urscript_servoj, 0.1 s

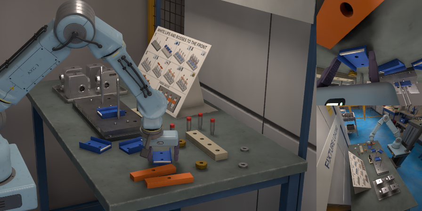R joints 38 41 27 111 -16 35 -89, 533 -116 22, 9 22 -97, -92 39 0, 69. Torso joints 521. Base. Camera -53 -1456 707, 39 86 -33, 91 -41 0
servoj([0.6702, 0.7237, 0.4627, 1.9290, -0.2729, 0.6090, -1.5450])
rq_move(12)
set_torso([0.521])
set_base([0.000, 0.000, 0.0000])

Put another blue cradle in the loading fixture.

servoj([0.6661, 0.7356, 0.4574, 1.9246, -0.2749, 0.5985, -1.5413])
